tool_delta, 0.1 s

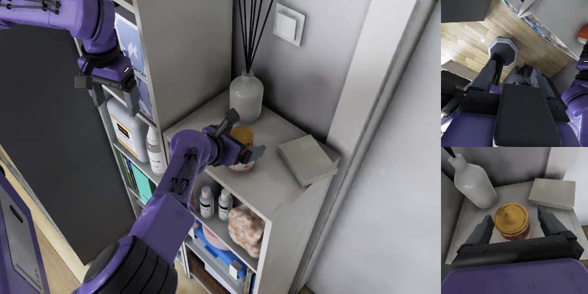R 54 684 602, 56 53 63, 74 1 -67, 94. L -231 567 607, 0 100 0, 93 0 -37, 78. Camera 772, 0 76 65, 100 0 0

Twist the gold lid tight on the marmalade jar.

R484497510507524498500 L505524505500500500500
